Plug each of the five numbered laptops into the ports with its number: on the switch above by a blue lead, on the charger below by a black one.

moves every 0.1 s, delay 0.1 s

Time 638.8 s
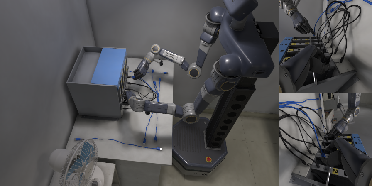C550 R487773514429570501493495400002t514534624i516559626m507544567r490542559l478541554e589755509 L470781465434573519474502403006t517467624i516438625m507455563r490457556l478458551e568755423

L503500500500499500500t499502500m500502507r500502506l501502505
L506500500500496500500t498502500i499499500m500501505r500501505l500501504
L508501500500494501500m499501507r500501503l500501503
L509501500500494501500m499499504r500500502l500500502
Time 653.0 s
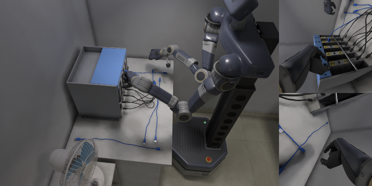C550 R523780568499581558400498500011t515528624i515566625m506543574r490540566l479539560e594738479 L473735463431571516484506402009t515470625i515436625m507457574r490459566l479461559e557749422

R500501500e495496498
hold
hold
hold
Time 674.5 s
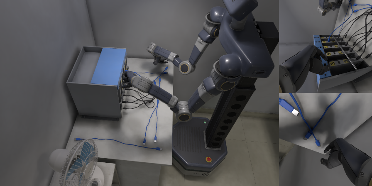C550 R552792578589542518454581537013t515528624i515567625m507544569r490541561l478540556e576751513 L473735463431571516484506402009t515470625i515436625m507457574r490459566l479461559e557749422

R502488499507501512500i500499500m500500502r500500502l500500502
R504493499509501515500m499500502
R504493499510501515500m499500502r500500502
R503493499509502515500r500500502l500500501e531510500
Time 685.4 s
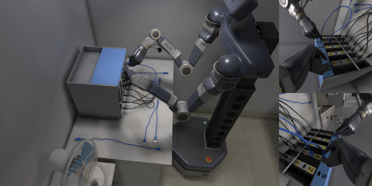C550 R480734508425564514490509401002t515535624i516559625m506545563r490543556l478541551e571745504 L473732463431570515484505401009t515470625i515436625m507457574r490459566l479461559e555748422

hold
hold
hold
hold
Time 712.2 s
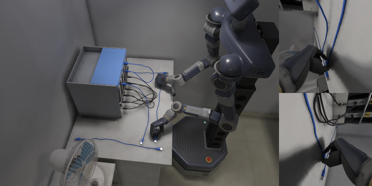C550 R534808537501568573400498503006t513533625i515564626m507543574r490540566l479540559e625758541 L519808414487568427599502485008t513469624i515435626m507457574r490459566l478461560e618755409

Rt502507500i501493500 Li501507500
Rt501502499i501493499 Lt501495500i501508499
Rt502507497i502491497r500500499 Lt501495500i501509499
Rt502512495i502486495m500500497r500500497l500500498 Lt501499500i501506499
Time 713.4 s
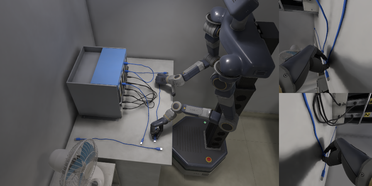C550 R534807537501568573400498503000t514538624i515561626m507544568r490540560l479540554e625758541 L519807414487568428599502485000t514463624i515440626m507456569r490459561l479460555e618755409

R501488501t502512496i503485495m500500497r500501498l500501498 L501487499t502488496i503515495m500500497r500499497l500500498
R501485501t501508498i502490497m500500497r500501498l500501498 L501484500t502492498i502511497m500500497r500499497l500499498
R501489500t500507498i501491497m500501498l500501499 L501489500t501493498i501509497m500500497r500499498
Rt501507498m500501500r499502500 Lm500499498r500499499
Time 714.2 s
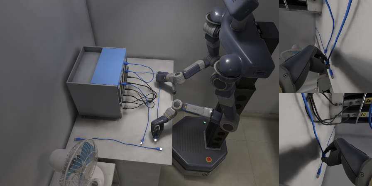C550 R535802537501569573400499503001t514536624i516561626m507545564r490543558l478541552e626758541 L520802414488568428599502485002t515465625i515440626m507455565r490458557l478459552e619755409

R510491501498497500500 L510491505501502500500
R522483502496494500500 L521483509502505500500e514489480
R537480504495492500500 L535480510503508500500
R545478503495491500500 L544479510503510500500t501490497i502510497
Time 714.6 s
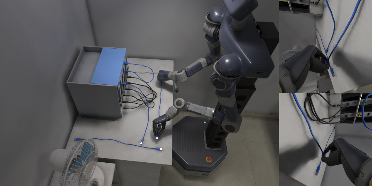C550 R539799537498571571400499499001t514536624i516561626m507545564r490543558l478541553e631755545 L524799416485569429598502481002t515465624i515440626m507455565r490458557l478459552e622753405

R538471497495489500500t501509498i501491497m500500501 L541473515503511500500t501491497
R522465491496487499500t501510497i502489496e520477528 L530466521503512500500t501489497i502511497m500500499
R500461487497485499500t501512497i502488496m500500499r499500499l500501499e504490516 L510461525502512500500t501488496i502513496r500499499
R481460486498485499500t501514496i502487496r499500498e492505502 L492459528501512499500t501487496i502514496m500500498l500499499
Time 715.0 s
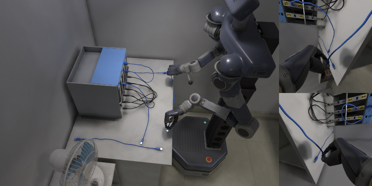C550 R554786536487576564402498482001t514536625i516560626m507545565r490543558l478541553e646744559 L540786423473572436594504465002t515464624i516440626m507455565r490458557l478459552e633741391

R469462486499485499500t501512496i501489496 L481459529500511499500t501488496i501512496
R463465488500485500500t502513496i502487496 L475461528500512500500t501492498i500508498
R461468490500485500500t502514495i502485495l501500499 L471464526500513501500i501508497m500500501l501500501
R460470492500484500500t503516494i503484494 L469466525500514501500t502490497i502510497r500500501
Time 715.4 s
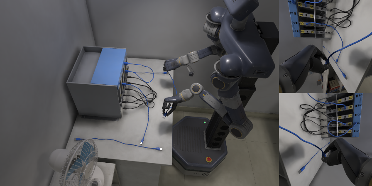C550 R541769530473577557409499459001t514536625i516560626m507545564r489543556l478542551e639749556 L533768436463573443585503448002t514464624i515441626m507455563r490457556l478458551e625748395

R459473494500482501500m500500499 L467467525500515501500t502488496i502512496r499500500
R458476496501481501500t503515495 L465470524499516501500t503487496i502513496m500500499l500500499
R458480499501481501500r500501500 L464474521499517501500t502486495i502514495r500500499
R460484500501481501500 L464478519500517501500t502484495i502516495
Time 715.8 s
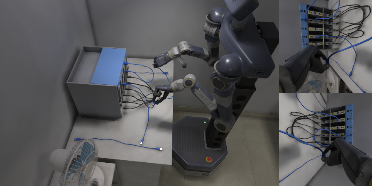C550 R520756527457577547425498434001t514536625i517560626m507545563r489543556l478542551e617760534 L515753449448572454569504428002t515464624i516441626m507455564r489457557l478458552e607759417

R463488501501481501500 L466482516500518501500i502516494
R466491501501481501500 L468486513499519501500
R469494501501481502500 L469490511500519501500
R472497501501481502500 L470494509500519501500
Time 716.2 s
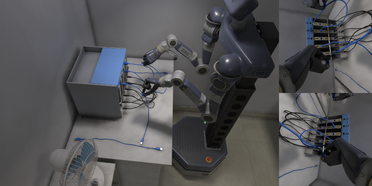C550 R504752527446576536443499418001t514536625i517560626m507545563r490543556l478542551e601760523 L501746456439572468550504413001t514464624i516441626m507455563r490457556l478458551e595761429

R474499500501481502500 L472498506500519502500
R476501497501481502500 L473501504500519502500
R479502494501483502500t503514495i501486495 L476503501500517501500
R483502493500486502500t503516495i501485495e476490496 L481504500500514501500
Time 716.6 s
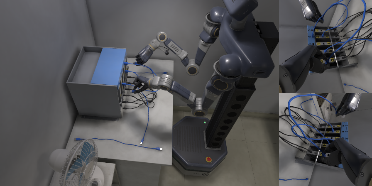C550 R491751526436574519470498405001t514536625i517560626m507545563r490543556l478542551e585756519 L487745459431571487523504403001t514464624i516441626m507455563r490457556l478458551e582758436

R488501493500489501500t503511497i501489497 L487504500501511501500t502486496i502514496
R493500493500492501500t502508498i501493498 L492503499501508501500t502491497i501509497
R497500496m499500501r500499501l500500501 L496501499t502492498i501508498m499500501
Rm499500502 Lr500500501l500500501
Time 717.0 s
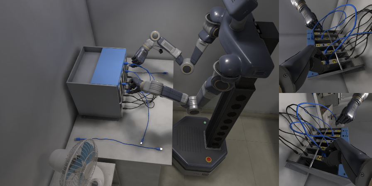C550 R484752522432573507488498401001t515536625i515560626m507545563r490543556l478542551e577753518 L480747460429570500505505400002t514464625i515440626m507455563r490457556l478458551e575756438

Rl500499502 Lm500500502
Ll501501501
hold
hold
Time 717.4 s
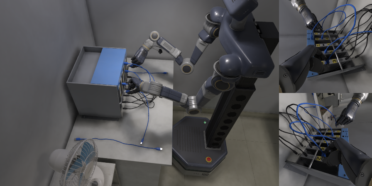C550 R484752522432573507488498401001t515536625i515561626m506544564r490542557l478541553e577753518 L480747460428570500505505400002t515465625i515440627m507455565r490457557l479459552e575756438

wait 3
R498498500501499501500
R494497500502498502500
R494498501502499502500t500509498m500500501r500500501l501500500
R496499501
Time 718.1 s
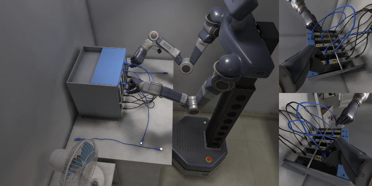C550 R482751522431572507489500401001t515536625i515561626m506544564r490542557l478541553e576752518 L480747460428570500505505400002t515465625i515440627m507455565r490457557l479459552e575756438

R496499500
R496499500
R496499501
R496499501
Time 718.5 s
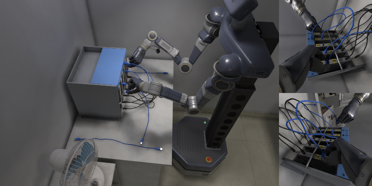C550 R480751522430571508489500401001t515536625i515561626m506544565r490542558l478541553e574751518 L480747460428570500505505400002t515465625i515440627m507455565r490457557l479459552e575756438

R497500500t500509497i501490497r500500499
R498500500t500511496i502488497m500500499l500501499
Rt500512495i502487496r500501498
Rt500514495i503486495m500501498
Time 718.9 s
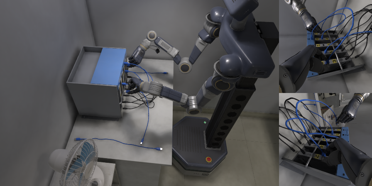C550 R480751523431572507489500401001t515537625i516560626m506544564r490542557l478542552e573751518 L480747460428570500505505400002t515465625i515440627m507455565r490457557l479459552e575756438

Rt500515495i502484495l500500499
Rt500516495i502484495
hold
Ri503484494
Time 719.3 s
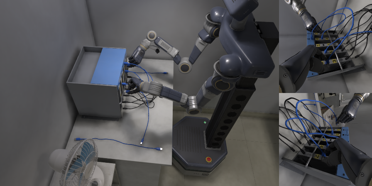C550 R480751522431572507490500401001t515536625i515560626m506545563r490543556l478542551e573751518 L480747460428570500505505400002t515465625i515440627m507455565r490457557l479459552e575756438

Rt500518493i503482493
R497500501500499500500t501522491i504478491
R495499502500498500500t501523491
R494499502500497501500
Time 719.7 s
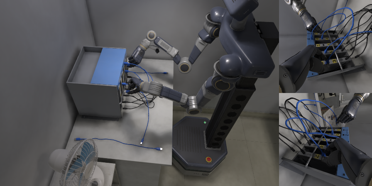C550 R479751523431572506491500400001t515537625i517560626m506545563r490543556l478542551e572750518 L480747460428570500505505400002t515465625i515440627m507455565r490457557l479459552e575756438

R495500501500497501500 Lt500491497r500501501
R494500501500497501500
R493500501500497500500
R492500502500498500500
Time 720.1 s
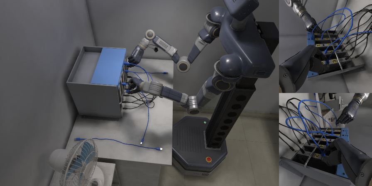C550 R478751523430572503496500400001t517537625i518559626m506545563r490543556l478542551e570749519 L480747460428570500505505400002t514464624i515440627m507455565r490458558l479459552e574756438

R491500502500499501500
R490500502
R489500502t500522491
hold
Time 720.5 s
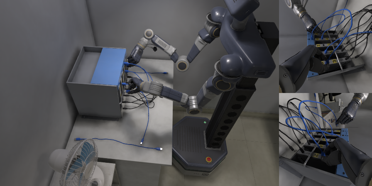C550 R477751523430572501498500400000t518537625i518560626m506545563r490543556l478542551e568748519 L480747460428570500505505400002t514464624i515440627m507455565r490458558l479459552e574756438

hold
hold
hold
hold
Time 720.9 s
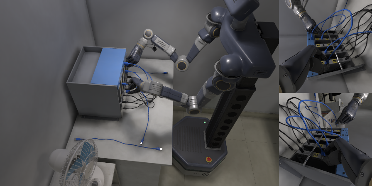C550 R476751523430572501498500400000t519538624i518561626m506545563r490543556l478542551e568748519 L480747460428570500505505400002t514464624i515440627m507455565r490458558l479459552e574756438

hold
R499500501t499519492i502478491
R503500500t499514495i501484494
R503500500t500505498i500494498
Rt500499500i499501500
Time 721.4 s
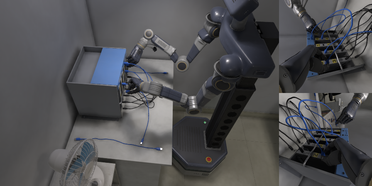C550 R477751523430571502497500400000t519538624i520561626m506545563r490543556l478542551e569748519 L480747460429570500505505400002t514464624i515440627m507455565r490458558l479459552e574756438

Rt500498500i499502500
Rt500497500i499503500
Rt500496500i499503500
Rt499495500i499502499m500499505r500498503l501498502
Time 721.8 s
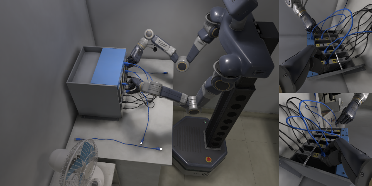C550 R477751523430571502497500400004t518535624i518564626m506545563r490543556l478542551e569749519 L480747460428570500505505400002t514464624i515440627m507455565r490458558l479459552e575756438

Rt498496500i498500499m500498507r500499503l501497503
Ri498499499m500498507r500498507l500499504
Rt498499500l500499503
R501498499m500499503r500500504
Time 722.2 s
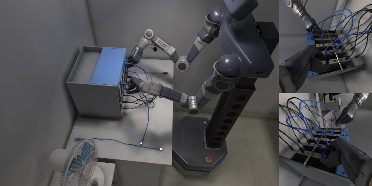C550 R477751523430571502497500400009t517530624i516565626m506543569r490541560l478539554e569749519 L480747460428570500505505400002t514464624i515440627m507455565r490458558l479459552e575756438

R504494499i500499500m500500502r500500502l501500502
R509489499m500500502r500500502l501500502
R518486498m500501502
R523483498l500500502 L502497502499501500500
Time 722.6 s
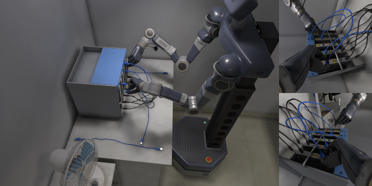C550 R479749523430571502497500400008t516530624i516565625m506543572r490541565l479539557e570749519 L480747460428570500505505400002t514464624i515440627m507455565r490458558l479459552e575756438

R514481504499500500500r500500501 L506487517499505499500t502492498
R501480509498501500500m500501501l500500502 L509477532498509497500e480490515
R494480507497502500500 L505475535498510497500e476486518
R492482500497503500500m500500501 L499478531498508498500
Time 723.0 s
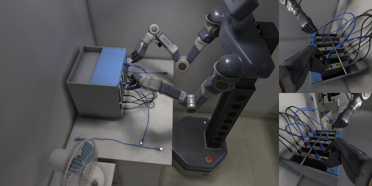C550 R484740524430571502496499400009t516530624i516564625m506543574r490541566l478539559e568748520 L482742467430571504498503400002t515464625i515440627m507455565r490458558l479459552e570754441

R493487496 L495484522499506498500
R495492494499501501500e493495494 L493490514500504499500
R498496496e497497495 L495495506
R500498498
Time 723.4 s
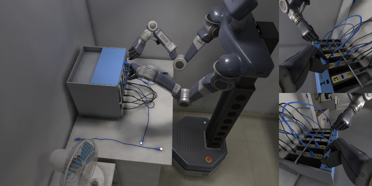C550 R481735524430571501493495400009t516530624i516564625m506543574r490541566l479539560e564745518 L480735478433573509488502401002t515464625i515440627m507455565r490458558l479459552e561749446

hold
hold
hold
hold
hold
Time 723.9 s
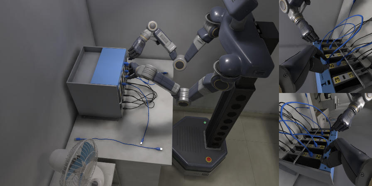C550 R480735523429571501493495400009t516530624i516564625m506543575r490541566l479539560e564745518 L479734478433573510488502401002t515464625i515440627m507455565r490458558l479459552e561748446

L497498499502502501500
L494496499504503502500
L494497499503502502500
L496499500
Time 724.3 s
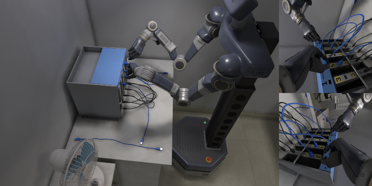C550 R480735523429571501493495400009t516530624i516564625m506543575r490541566l479539560e564745518 L477734478432572514485505401002t515464625i515440627m507455565r490458558l479459552e560748446

L497499500
L496499500
L496499501
L496499501
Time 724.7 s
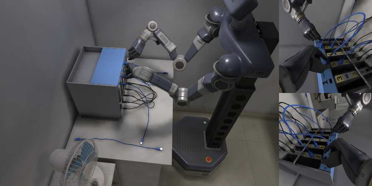C550 R480735523429571501493495400009t516530624i516564625m506543575r490541566l479539560e564745518 L475734479431571514485505401002t515464625i515440627m507455565r490458558l479459552e559747446

hold
Lt500490497i502511497
Lt500489496i502512496m500500499r499499499l500499500
Lt500487496i502514496r499499498l500499499
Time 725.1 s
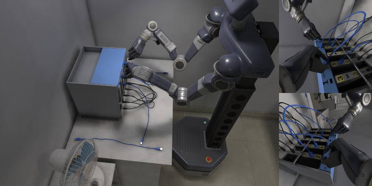C550 R480735523429571501493495400009t516530624i516564625m506543575r490541566l479539560e564745518 L474733479431571514485505401002t515464625i516440627m507455565r490458558l479459552e558747446

Lt500486495i502515495m500500498
Lt500484494i502516494
Li503517494
hold
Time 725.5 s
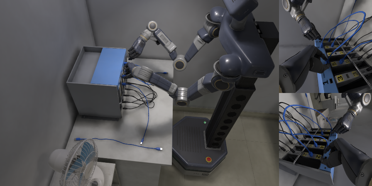C550 R480735523429571501493495400009t516530624i516564625m506543575r490541566l479539560e564745518 L474733479431571514485505401001t515464624i515441626m507455563r490457556l478458551e558747446

Lt501481493i503519493
L498500499500501500500t502478492i504522491
L496500499500502500500t502477491i504523490
L495499500500503500500
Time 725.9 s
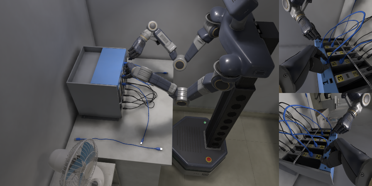C550 R480734523429571501493495400009t516530624i516564625m506543575r490541566l479539560e564745518 L474733479432571515484505401001t515464624i518441626m507455563r490457556l478458551e558746446

L496500500500503500500t500478491i500523490
L496501500500503500500
L494501500500503500500
L493500500500502500500
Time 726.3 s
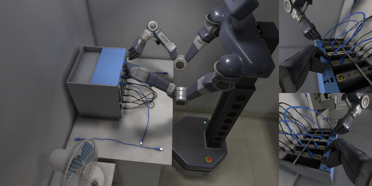C550 R481734523429571501493495400009t516530624i516564625m506543575r490541566l479539560e564745518 L472733479433572519479506402001t518464624i522441626m507455563r490457556l478458551e555745446

L492501500500502500500
L492501500
L492500500
L493500500
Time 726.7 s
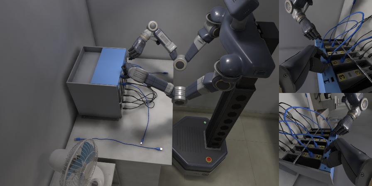C550 R481734523429571501493495400009t516530624i516564625m506543575r490541566l479539560e564745518 L471733479434572520477506403000t519463624i521441627m507455563r490457556l478458551e553743446

hold
L494501500
hold
hold
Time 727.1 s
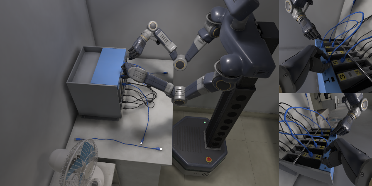C550 R481734523429571501493495400009t516530624i516564625m506543575r490541566l479539560e564744518 L471733479434572520477506403000t519463624i522440627m507455563r490457556l478458551e553743446

Lt498479492
R501499504 L497501500
R504497511500499499500 L501500500t498481493i498522491
R506495516 L502499500t499490497i498513496
R507494517500499499500 L502499500t501500500i501500500
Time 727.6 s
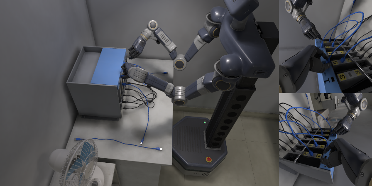C550 R481734526430571501494495400009t516530624i516564625m506543575r490541566l479539560e563744519 L471733479433572520477506403000t519463624i521440627m507455563r490457556l478458551e554744446

R507493517500498498500 L503496500t501501500i501498500
R506493517500498498500 L506491499t500502500i501497500
R506493517500498499500 L513486498t500503499i501497499
R507492517500498499500 L523483497t499504499i499496499m500501503r500501502l500501501
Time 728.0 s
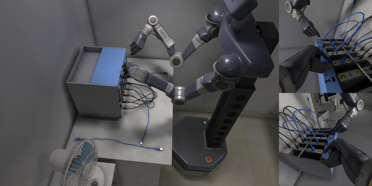C550 R484731534431573499496495400009t516530624i516564625m506543575r490541566l479539560e558741524 L473731479433572520477506403004t519466624i521437627m507455563r490457556l478458551e554744446

R507492517500498498500 L523487490500496500500t498505500i497496499m500501506
R506492517500498498500e492493517 L514495479499489499500t497504501i495498500m500502507r500502506l501502505
R504494517500498498500e495495519 L508504471499484498500i496500500m499500506r500500504l501501503
R502496516e496496519 L507509468499482498500t498501500i497501500m499500505r500501503
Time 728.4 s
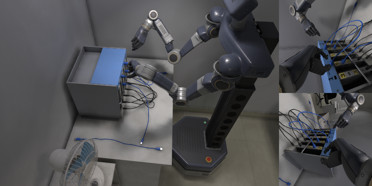C550 R486728541433574497499495400009t516530624i516564625m506543575r490541566l479539560e556739529 L480726474432572514485505401010t518470624i519434626m507457568r490459559l478460553e556746445

R500497514e499499519 L508514468500482498500r500500502l500500502
R497498514e501500519 L510517469500482498500m500500502
R494500513500501501500e503500517 L511520469499482498500m500500501r500500502
R492503511500502502500e504502515 L511523469499483498500r500500502l500500502
